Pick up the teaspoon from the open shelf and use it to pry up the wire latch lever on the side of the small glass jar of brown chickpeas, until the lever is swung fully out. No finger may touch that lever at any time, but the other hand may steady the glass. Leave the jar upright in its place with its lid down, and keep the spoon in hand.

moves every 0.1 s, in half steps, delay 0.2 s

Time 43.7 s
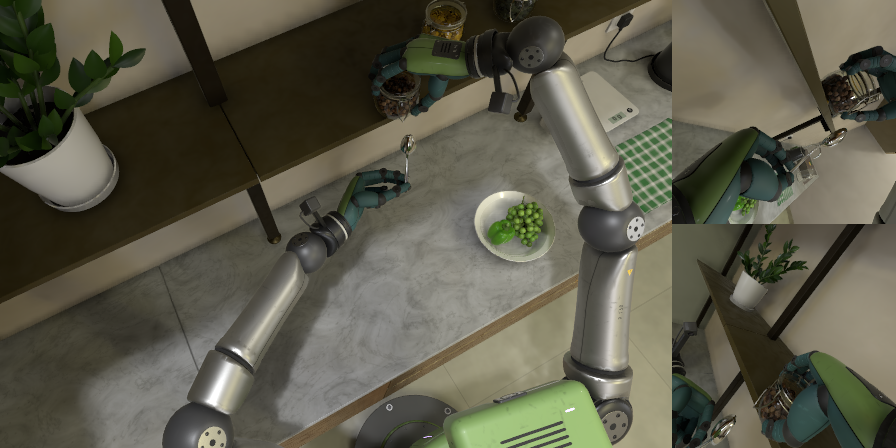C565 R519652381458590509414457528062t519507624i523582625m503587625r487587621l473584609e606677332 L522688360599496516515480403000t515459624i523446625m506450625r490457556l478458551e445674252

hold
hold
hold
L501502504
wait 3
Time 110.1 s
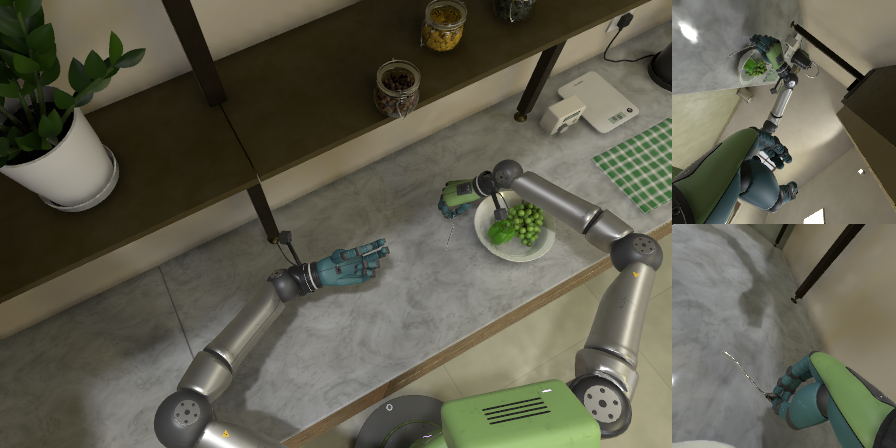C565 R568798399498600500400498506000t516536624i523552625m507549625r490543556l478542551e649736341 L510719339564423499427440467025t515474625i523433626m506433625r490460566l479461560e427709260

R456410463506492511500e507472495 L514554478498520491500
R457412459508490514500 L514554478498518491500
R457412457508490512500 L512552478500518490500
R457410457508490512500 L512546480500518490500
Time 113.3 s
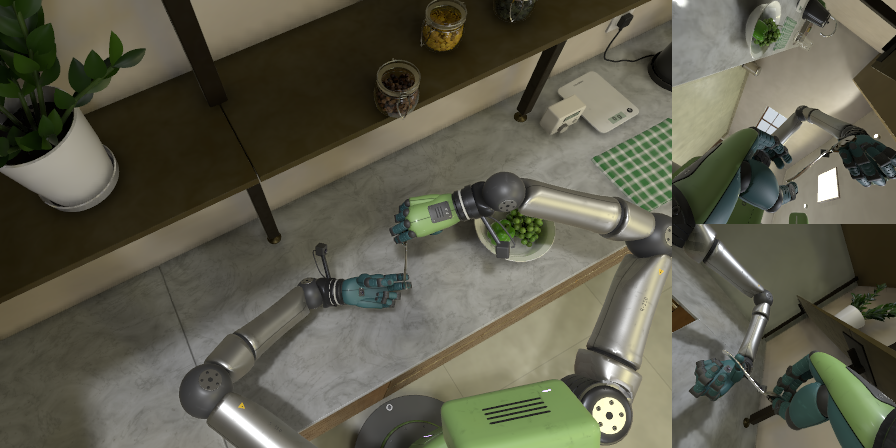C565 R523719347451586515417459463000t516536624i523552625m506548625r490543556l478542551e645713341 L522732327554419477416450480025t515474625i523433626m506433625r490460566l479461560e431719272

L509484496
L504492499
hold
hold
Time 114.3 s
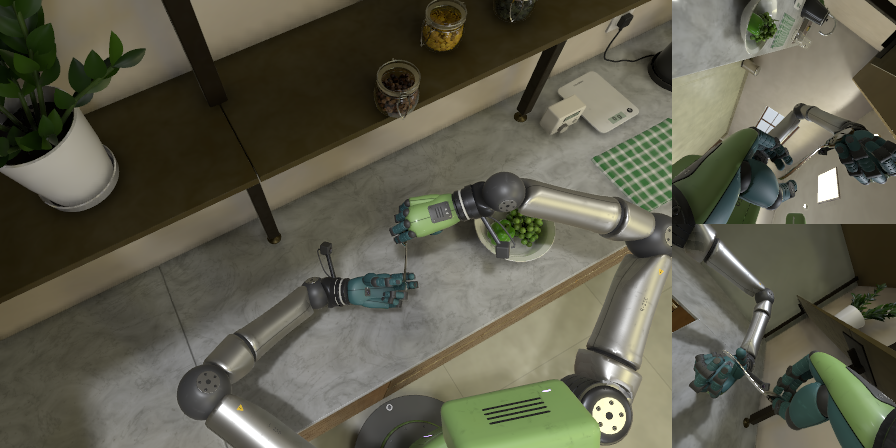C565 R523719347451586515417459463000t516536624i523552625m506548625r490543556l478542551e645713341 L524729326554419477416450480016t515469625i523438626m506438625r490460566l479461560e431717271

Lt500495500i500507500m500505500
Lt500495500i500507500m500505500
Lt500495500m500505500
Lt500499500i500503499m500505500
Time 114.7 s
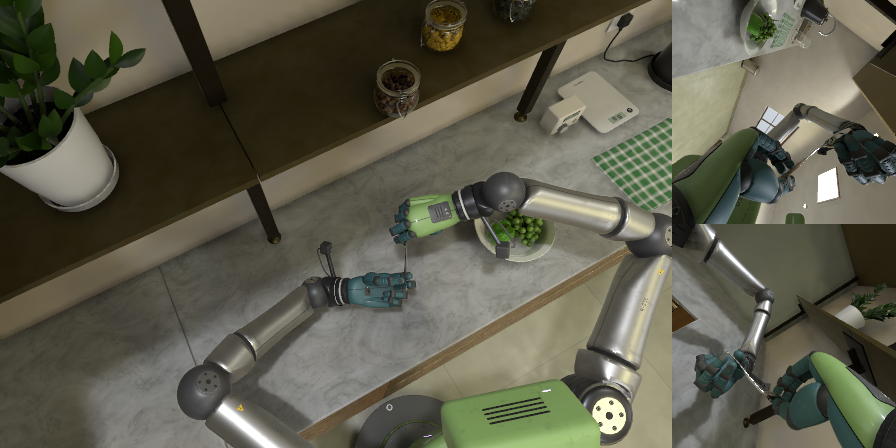C565 R523719347451586515417459463000t516536624i523552625m506548625r490543556l478542551e645713341 L524729326554419477416450480005t515464625i524444626m506443625r490460566l479461560e431717271

Lt500495498i499505498m500501499l500500499
Lt501489496i499506498m499501498r500500497l500500498
Lt501484494i499505498m499502497l501500497
Lr500500497
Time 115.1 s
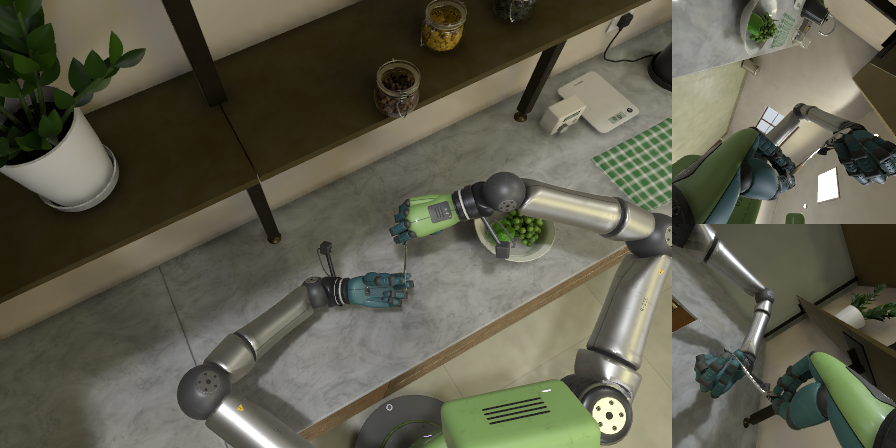C565 R523719347451586515417459463000t516537624i523553625m506548625r490543556l478542551e645713341 L524729326554419477416450481000t515464625i524449626m506448625r490460566l479461560e431717271

Lt501487495m500502499r500500497l501499497
hold
Lr500500497l500500498
Lt501487496r500499497l500500498
hold
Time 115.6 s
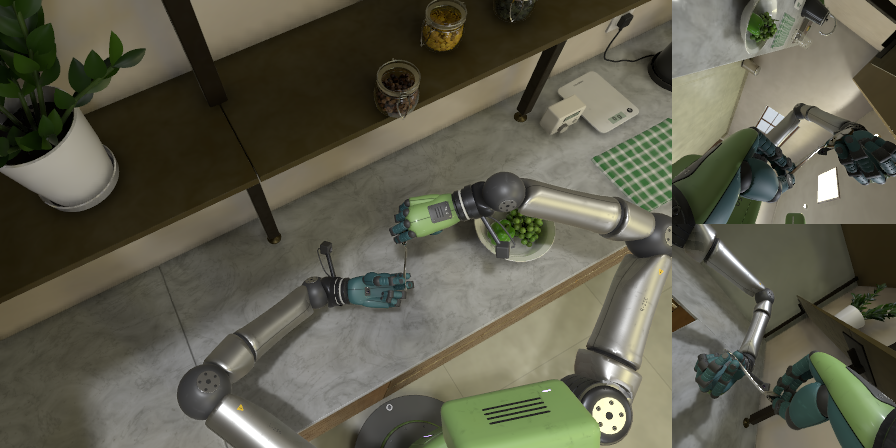C565 R523719347451586515417459463000t516537624i523553625m506548625r490543556l478542551e645713341 L524729326554419477416450481000t515462624i524449626m506448624r490460560l479461554e431717271

Rt500507498i500497499m499495497 Lt501484494i498507497m500503499r500499497l500499498
Rt500502499i500499499m500498499 Lt502477491i497510496m500506497r500499498
Rt500499500i500501500m500501500 Lt502476490i497511495m500507497l500499498
Rt500499500m500501500 Lt502476490r500499499l500499499
Rt500498500i500502500m500502500 Lr500499499l500499499
Rt500497500i500502500m500502500
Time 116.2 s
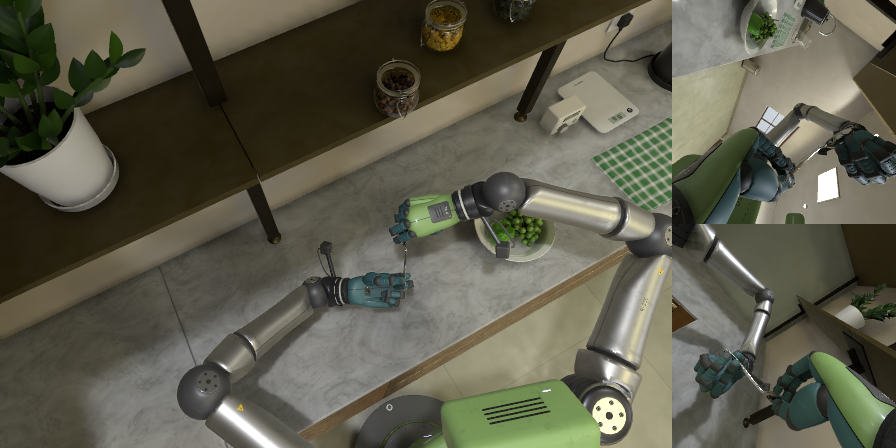C565 R523719347451586515417459463002t516535624i523554625m506550625r490543556l478542551e645713341 L524729326554419477416450481000t515462625i525449626m507449624r490458557l478459552e431717271

Rt500494500i500506500m500507500r500499501l500499501
Rt499489500i501513500m500519499r500498504
Rt499485501i500519500m500527499r500499503l500499504
Rt499482501i501519500m500526498r500499507
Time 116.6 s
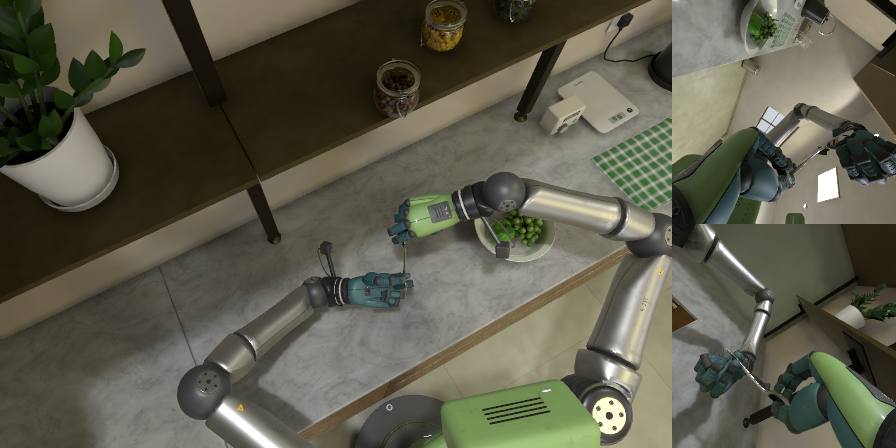C565 R523719347451586515417459463017t516529624i524562625m506560625r490542558l478541551e645713341 L524729326554419477416450481000t515462625i525450625m507449624r490458556l478458551e431717271

Rt500487500i499517499m500513500l501499506 Lt503476490i497508497m498507496r500499499
Rt500494500i499507500m500502501
Rt500500499i500501500r500500502l501499504 Lt505476490i497506497m499509495
Rt500501500i500497501l500500502
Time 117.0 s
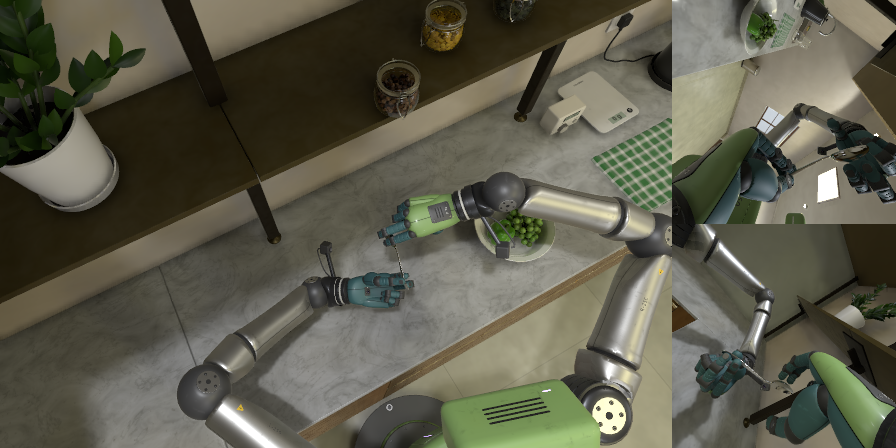C565 R523719347451586515417459463056t515512624i523583625m506582625r490541564l479539557e645713341 L524729326554419477416450481000t513462624i524451625m505447625r490457556l478458551e431717271

Rl500500501
hold
hold
hold
Lt506475490m499509495
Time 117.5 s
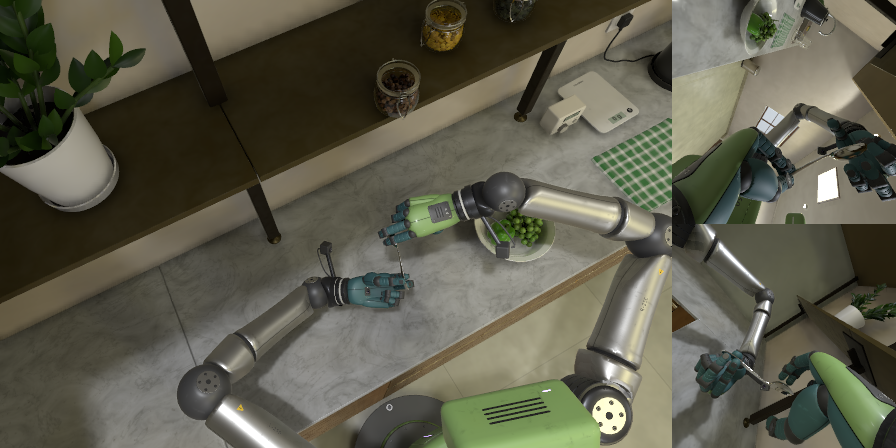C565 R523719347451586515417459463053t515513624i523580626m506581625r490541565l479539559e645713341 L524729326554419477416450481000t514462624i523451625m507447624r490457556l478458551e431717271

hold
hold
Rr500500501
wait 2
R504494499t500494500i500506500m500506500 Lm498510494
R509484498t500489500i500511500m500511500
R517470495t500484500i500516500m500515500
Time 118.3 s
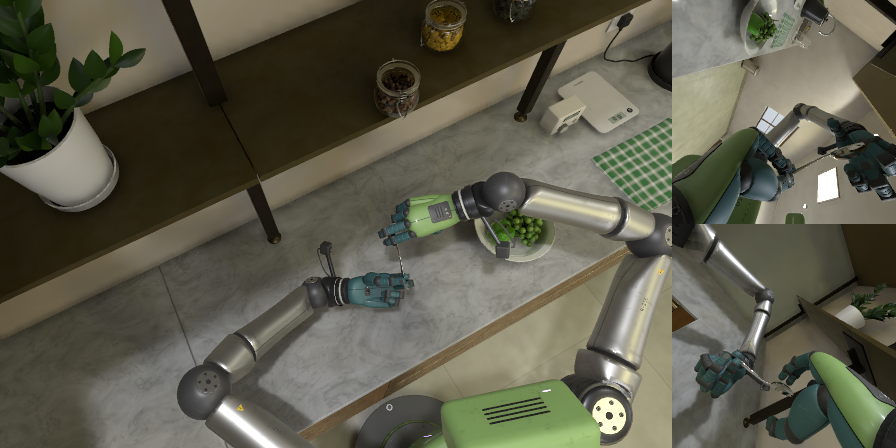C565 R523719347451586515417459463053t515513624i523580626m506581625r490540566l479539559e645713341 L524729326554419477416450481000t514462625i523451625m507447624r490457556l478458551e431717271

R526458493t500483499i500513500m500517500
R532450494498502500500t500485498i500512499m500515499
R535448498496506499500
R543444508492512499500i500506499m500504500e524476478
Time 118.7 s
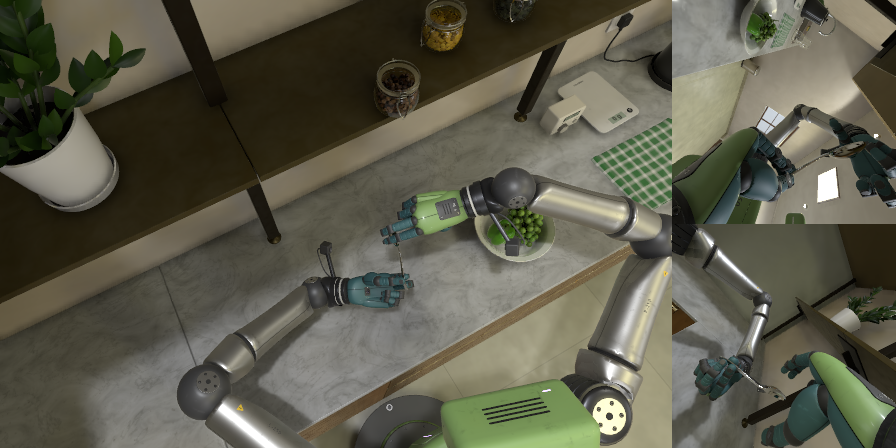C565 R528711346451586515417459463091t515494624i524598626m506600626r490540566l479539559e648711339 L524729326554419477416450481000t514462625i523451625m507448624r490457556l478458551e431717271

R554438518491518496500
R565432522489524496500 L500496502502498502500t506475489i499506497
R568430527484526497500 L497492506503494507500
R568426527484526497500 L496482509506490511500
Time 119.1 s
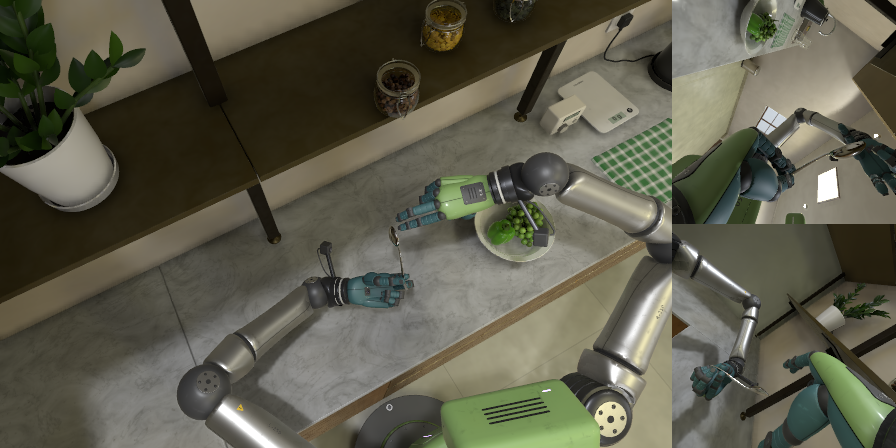C565 R537700348454587515413459473096t515488623i524605625m506606625r490540566l479539559e652707335 L524729326554419477416450481000t514462625i523451625m507448624r490457556l478458551e431717271

R564422528484526497500e513468476 L495474513509486516500
R545416529486526499500 L495466517511484518500
R527406530486524499500 L494462519512480521500
R511402530486520501500 L496460520512480523500
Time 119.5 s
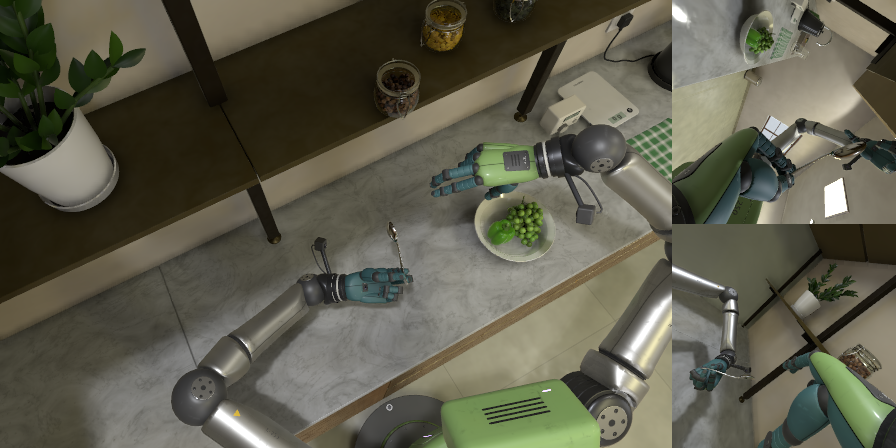C565 R553681355459590513409458498096t515487623i524604625m506606625r490540566l479539559e656699329 L524725329564426478423443470000t515462625i524451625m507448624r490457556l478458551e430710267

R502398531487518504500e450438495 L494460519514480523500
R502398531487518504500e445432490 L496460520514480523500
R498402530487518502500e437434488 L496460520512480523500
R473420538491516502500e422438493 L496460520512480523500
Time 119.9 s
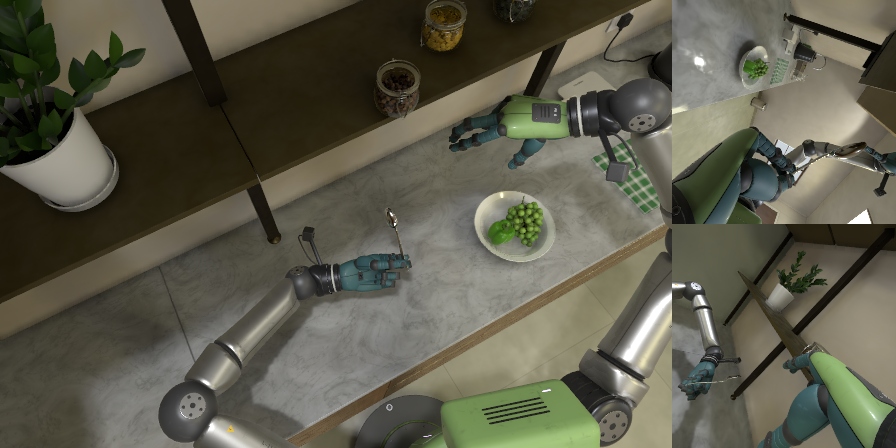C565 R556659362459591509411458517096t515487623i524604625m506606625r490540566l479539559e645686328 L523716333578440482439435454000t515462625i524451625m507448624r490457556l478458551e430701260

R443442542495512503500 L494462519512478523500
R420464546498506502500 L494462521514478523500
R408484546 L496462522514480523500
R406498543 L499464524512480523500t507475489i498505498
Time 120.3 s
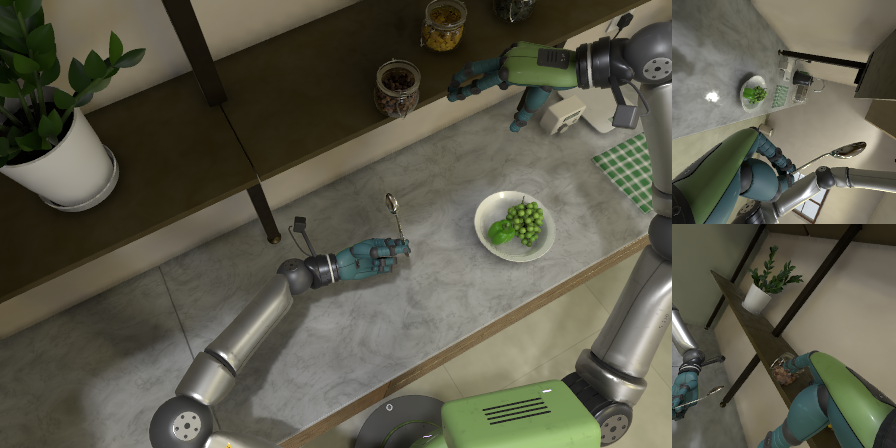C565 R548643370458590507414458528096t515487623i524604625m506606625r490540566l479539559e625675328 L522708338589456490460431439000t515462625i524451625m507448624r490457556l478458551e432690253

R412502536 L501468525512480523500
R426510527 L503470525512480523500
R443516520 L503474527512480523500
R465514514 L507474530512480523500
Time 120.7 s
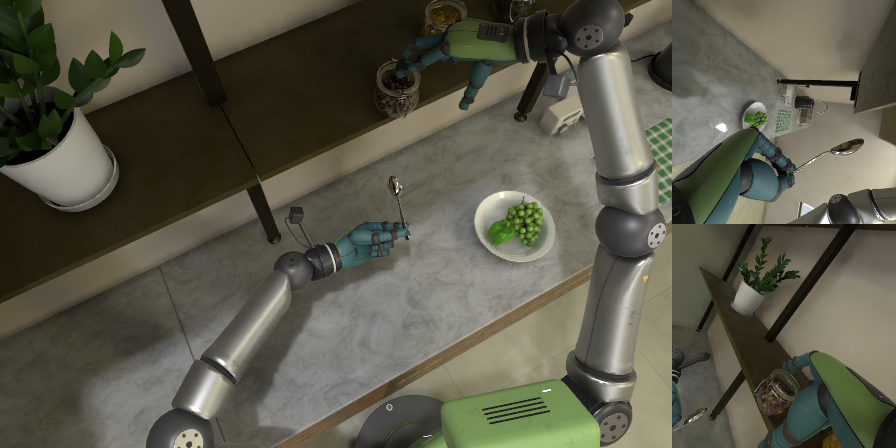C565 R528643378458591507414458528096t515487623i524604625m506606625r490540566l479539559e603672328 L522701344596473501482433428000t515461624i524450626m507448624r490457556l478458551e438680249

R480508508 L508476532512480523500
R491502502 L506476532514478523500
L506476532514478521500
R500500500 L507480526511482518500
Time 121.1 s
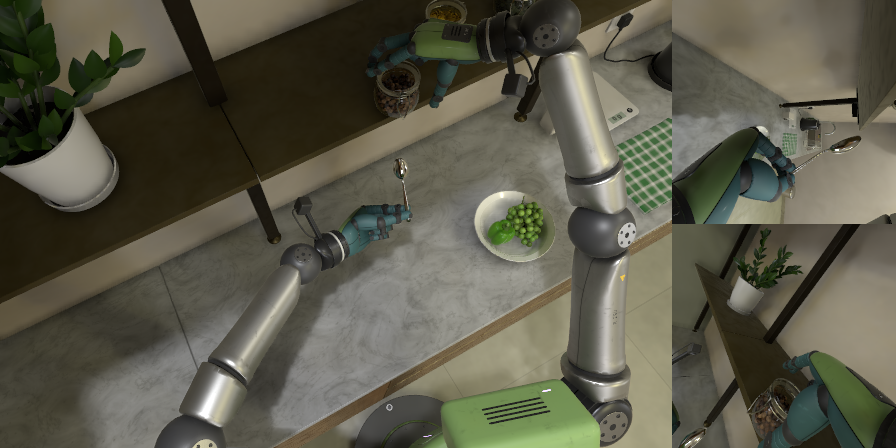C565 R521645381458590507414458529096t515487623i524604625m506606625r490540566l479539559e598673328 L523696351599490514505439421000t516461624i524450626m507448624r490457556l478458551e446671247

L506482523509486518500
L503488517508490512500
L502494509505492507500
L501498504
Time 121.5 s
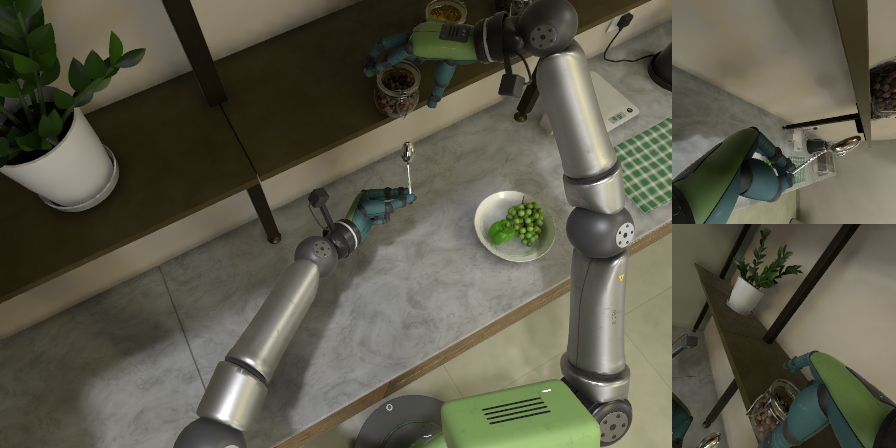C565 R521645381458590508414458529096t515487623i524604625m506606625r490540566l479539559e598673328 L524692357597502526523448418000t516461624i524450626m507448624r490457556l478458551e454664246

hold
hold
hold
hold
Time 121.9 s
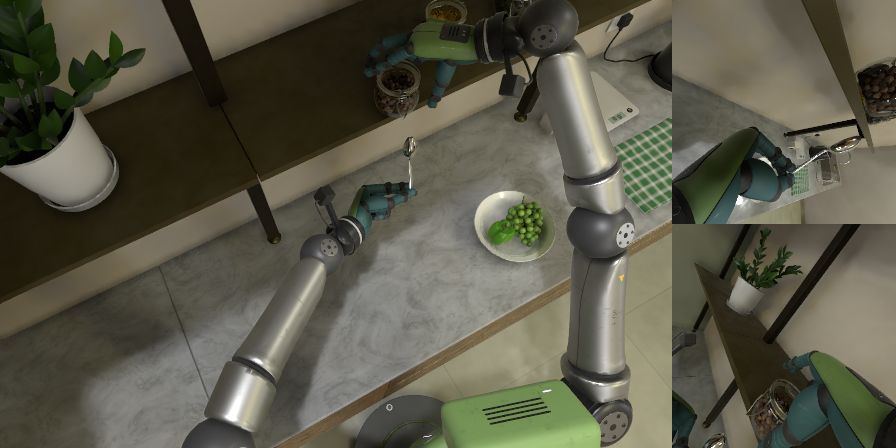C565 R521645381458590508414458529096t515487623i524604625m506606625r490540566l479539559e598673328 L525692358596504528526449418000t516461624i524450626m507448624r490457556l478458551e455663246

E501490
E502465
E504432
E506402
E508383
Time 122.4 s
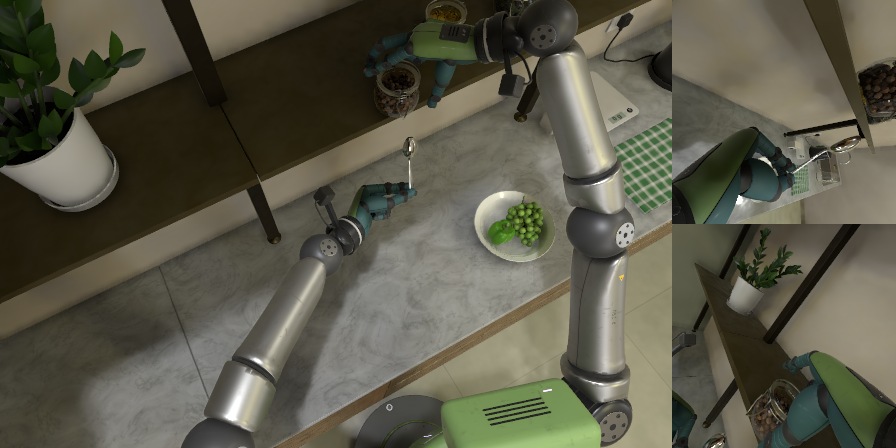C565 R521645381458590508414458529096t515487623i524604625m506606625r490540566l479539559e598673328 L525692358596504528526449418000t516461624i524450626m507448624r490457556l478458551e455663246

E508381
E507397
E505430
hold
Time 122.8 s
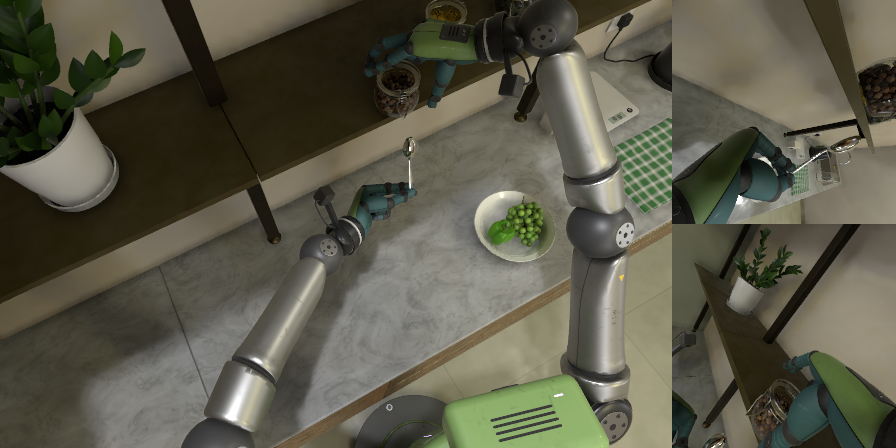C565 R521645381458590508414458529096t515487623i524604625m506606625r490540566l479539559e598673328 L525692358596504528526449418000t516461624i524450626m507448624r490457556l478458551e455663246

hold
hold
Lt505475489m499510494
hold
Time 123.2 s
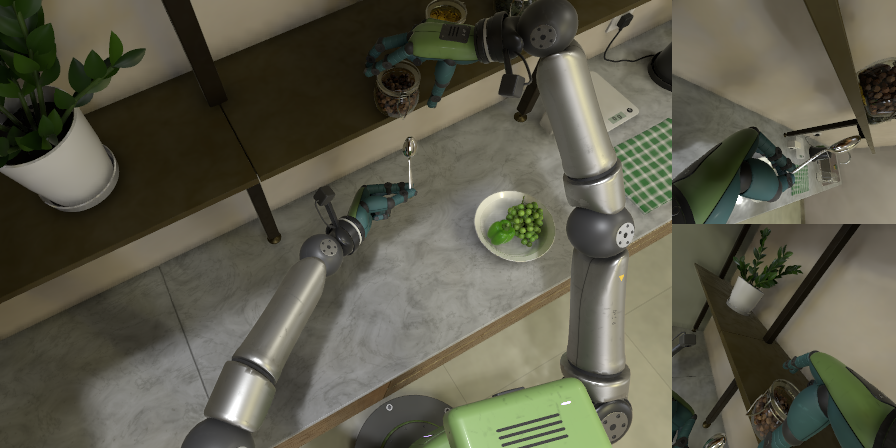C565 R521645381458590508414458529096t515487623i524604625m506606625r490540566l479539559e598673328 L525692358596504528526449418000t516461624i524450626m507448624r490457556l478458551e455663246

hold
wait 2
Rr500499501
Ri499502499m499500500r499499515l501497506
Ri498501499m498500500r498512541l501502529
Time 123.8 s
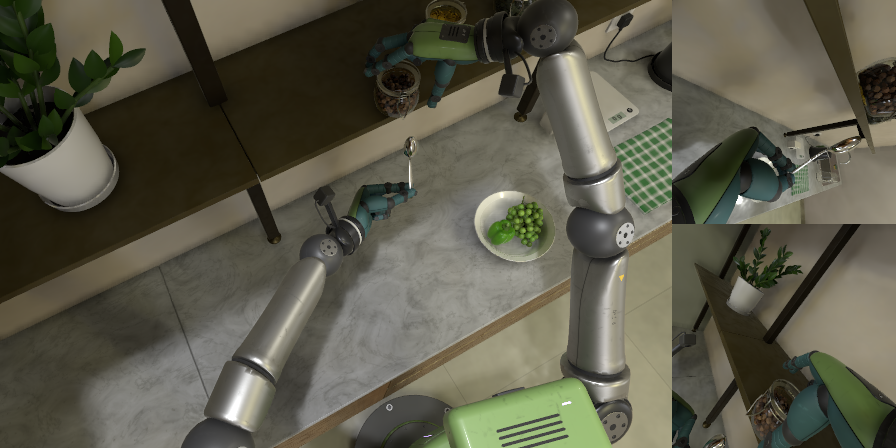C565 R521645381458590508414458529096t515487623i524604625m506606625r490540566l479539559e598673328 L525692358596504528526449418000t516461624i524450626m508448623r490457556l478458551e455663246

Rm498500500r496549552l496528547
Ri499503499r498565536l492557537
Rr498553513l492560512
Rr501526499l498535496
